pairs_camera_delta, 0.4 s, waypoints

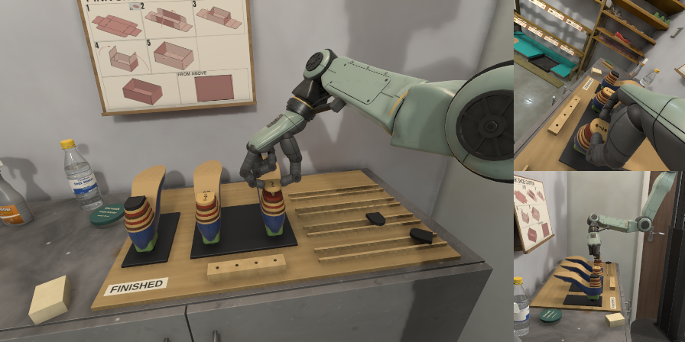R 34 35 543, 6 95 30, -99 9 -7, 18, tips 23 30 129, 23 81 131, 8 53 77, -14 51 68. Base. Camera 423, -5 -90 -43

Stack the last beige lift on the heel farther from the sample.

position x=+0 y=+9 z=+4 rotation rx=-1.3 ry=+0.0 rz=+0.2 grip=-15 thumb thumb_x=+0 thumb_y=+9 thumb_z=-4 index index_x=+1 index_y=-10 index_z=-4 middle middle_x=+0 middle_y=+0 middle_z=+0 ring ring_x=+0 ring_y=+0 ring_z=+0 | base forward=+0 left=+0 turn_left=+0.0
